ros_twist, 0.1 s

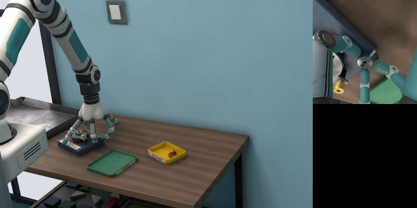R 585 -4 32, 0 0 -100, -53 -85 0, 33, tips 0 -25 133, 113 -37 129, 14 20 133, -15 20 133, -112 -36 129. Camera -876 -909 852, 84 38 -38, 38 -92 -8

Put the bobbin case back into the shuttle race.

twist: {linear: {x: 0.000, y: 0.000, z: 0.000}, angular: {x: 0.00, y: 0.00, z: 0.00}}
gripper: {position: 0.025}
thumb: {thumb_x: 0.000, thumb_y: 0.035, thumb_z: 0.000}
index: {index_x: 0.000, index_y: 0.000, index_z: 0.000}
middle: {middle_x: -0.021, middle_y: -0.030, middle_z: 0.000}
ring: {ring_x: 0.020, ring_y: -0.031, ring_z: 0.000}
little: {little_x: 0.000, little_y: 0.000, little_z: 0.000}
